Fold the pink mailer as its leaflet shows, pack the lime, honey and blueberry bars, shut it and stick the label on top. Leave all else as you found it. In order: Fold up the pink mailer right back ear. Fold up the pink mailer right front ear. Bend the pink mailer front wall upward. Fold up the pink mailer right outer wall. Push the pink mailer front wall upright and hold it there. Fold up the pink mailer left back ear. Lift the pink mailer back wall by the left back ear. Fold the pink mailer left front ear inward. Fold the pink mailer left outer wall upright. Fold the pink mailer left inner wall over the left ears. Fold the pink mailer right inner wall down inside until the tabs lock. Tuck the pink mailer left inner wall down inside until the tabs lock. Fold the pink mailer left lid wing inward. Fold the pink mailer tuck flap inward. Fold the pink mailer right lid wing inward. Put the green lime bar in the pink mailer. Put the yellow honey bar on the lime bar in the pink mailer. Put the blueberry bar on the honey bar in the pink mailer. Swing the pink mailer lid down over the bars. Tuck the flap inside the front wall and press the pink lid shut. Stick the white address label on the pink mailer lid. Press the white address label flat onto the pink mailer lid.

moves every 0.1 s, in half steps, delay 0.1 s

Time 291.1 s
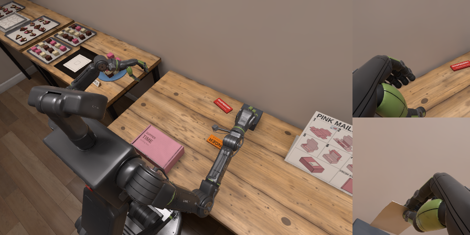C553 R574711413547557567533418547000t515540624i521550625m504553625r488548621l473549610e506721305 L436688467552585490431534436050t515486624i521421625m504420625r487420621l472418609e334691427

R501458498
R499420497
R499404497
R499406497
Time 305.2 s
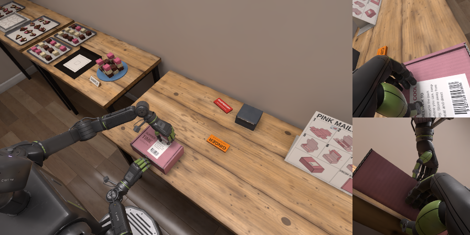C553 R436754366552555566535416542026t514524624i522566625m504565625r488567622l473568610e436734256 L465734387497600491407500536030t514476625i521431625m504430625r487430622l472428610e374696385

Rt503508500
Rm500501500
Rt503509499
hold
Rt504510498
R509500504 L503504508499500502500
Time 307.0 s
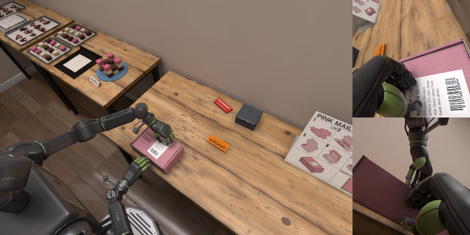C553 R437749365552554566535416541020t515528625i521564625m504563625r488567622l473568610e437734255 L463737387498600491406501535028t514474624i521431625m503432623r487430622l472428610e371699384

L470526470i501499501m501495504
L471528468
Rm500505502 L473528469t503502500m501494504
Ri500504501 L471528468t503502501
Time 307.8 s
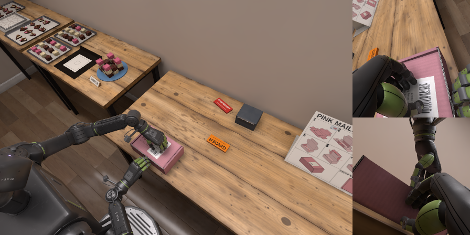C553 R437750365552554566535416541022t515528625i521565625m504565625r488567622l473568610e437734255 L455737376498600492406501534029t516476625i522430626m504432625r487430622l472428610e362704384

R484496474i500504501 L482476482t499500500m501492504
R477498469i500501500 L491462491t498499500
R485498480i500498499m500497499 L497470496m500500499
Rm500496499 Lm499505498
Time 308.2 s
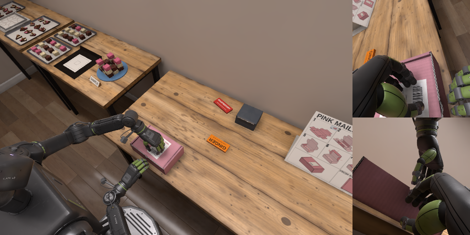C553 R434749361552554566535416541026t515528625i521568626m504570626r488567622l473568610e436734252 L451733373495599490406499535034t516477625i521430625m505425629r487430622l472428610e360703385

R497498496 L499496497m499506497
hold
hold
hold
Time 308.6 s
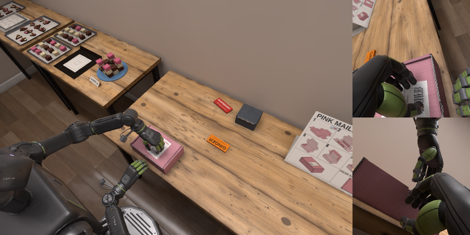C553 R434749361552554566535416541023t515528625i522566625m504566626r488567622l473568610e436734251 L451732373495599490406498535030t515476625i521430625m504430625r487430622l472428610e360703385

L498496495
hold
hold
hold
R519482478491492509500t500490500i499510500m500510500r500510500l500510500 L472482513498486495500t500511500i500490500m500489500r500489500l500490500
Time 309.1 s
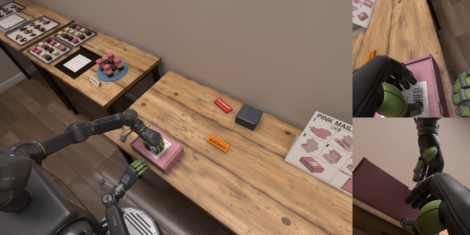C553 R434749360552554566535416541023t515528625i522566625m504566626r488567622l473568610e436734251 L451731372495599490406498535030t515476625i521430625m504431625r487430622l472428610e360703385

R540466459483482516500t500478500i499522500m500516500r500519500l499521499 L445466527494474490500t500523500i500478500m500478500r500478500l499478498
R548458452482476518500t500473499i500527500m500523500r500527499l499523498 L431462533491470487500t500523499i500477500m500480500r500478500l500478497
R549456455483476521500t500480499i500519500m500519500l500515498e584466441 L432470536490470489500m500485500r500485500
R553458463483478521500m500513499e593456454 L432480540490468489500e406498501
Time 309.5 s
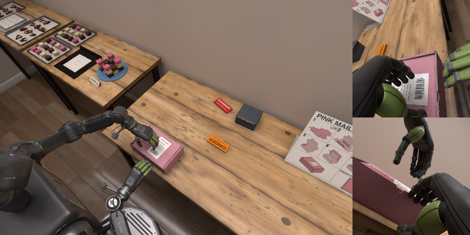C553 R440744354539565565538424553058t515510625i521585626m504581626r488584622l472587609e446731240 L442726377503599486402506520067t515494625i521411625m504412626r487411622l472408608e347704387

R560460471483478521500l501504499e601446466 L431486542490468489500t500502500
R564462478482478520500m500503500l500503499e608434474 L430492544490470489500
R561466480482476520500e609420481 L431496542490470489500
R564466482482476520500e608406483 L431498542490470489500
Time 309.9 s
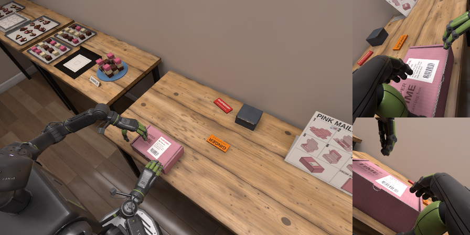C553 R452737347518578559538439569079t515500624i521594626m504594625r488595621l473594607e467719232 L427723386515597481401515496079t515500624i521406625m504406626r487405622l472404607e326704386

R565466485482478520500e598394485 L431500542492470489500
R563468484482478520500e584386487 L430500544492470489500
R565468485482478520500 L433500543492470489500
R560472487482480520500 L446500534492476489500
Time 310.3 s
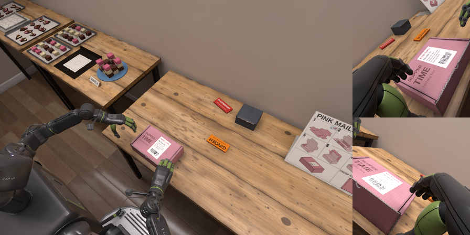C553 R466730344497587549533455583080t515499624i521594626m504595626r488595621l472596607e489697229 L413722396528594479407522472079t515500624i521406625m504406626r487405622l472404607e306700380

R554474488484482519500 L462500524495482493500
R549476490488484516500 L475500515497488496500
R546476491489488514500 L487498505
R533482491490490511500 L496498500
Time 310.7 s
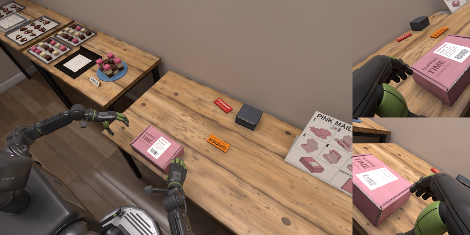C553 R478725341479591536526469592080t515499624i521594626m504595626r488595621l472596607e498676227 L404723402537591480413526458079t515500624i521406625m504406626r487405622l472404607e296696375

R513490495
R501496498
hold
hold
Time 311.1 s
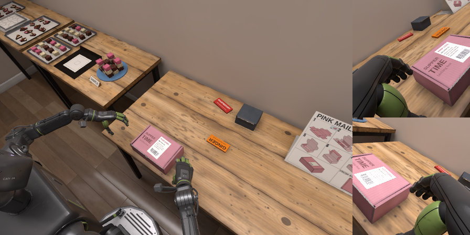C553 R482723340473591531523474594080t515499624i521594626m504595626r488595621l472596607e499671228 L404723403537591480413526457079t515500624i521406625m504406626r487405622l472404607e295695375

hold
hold
R497498496
hold
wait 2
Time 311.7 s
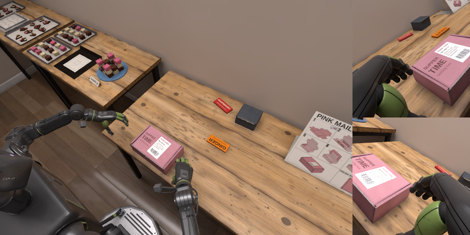C553 R482723339473591531523475594080t515499624i521594626m504595626r488595621l472596607e499671228 L404723403537591480413526457079t515500624i521406625m504406626r487405622l472404607e295695375

hold
hold
hold
hold
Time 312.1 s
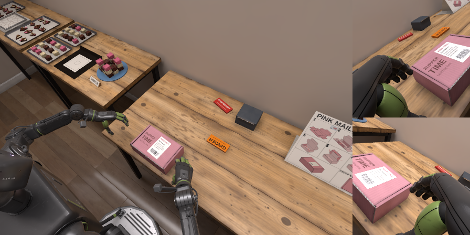C553 R482723339473591531523475594080t515499624i521594626m504595626r488595621l472596607e499671228 L404723403537591480413526457079t515500624i521406625m504406626r487405622l472404607e295695375

hold
hold
hold
hold
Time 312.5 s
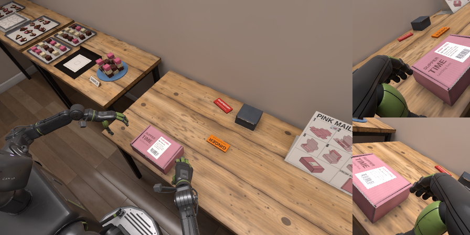C553 R482723339473591531523475594080t515499624i521594626m504595626r488595621l472596607e499671228 L404723403537591480413526457079t515500624i521406625m504406626r487405622l472404607e295695375

done
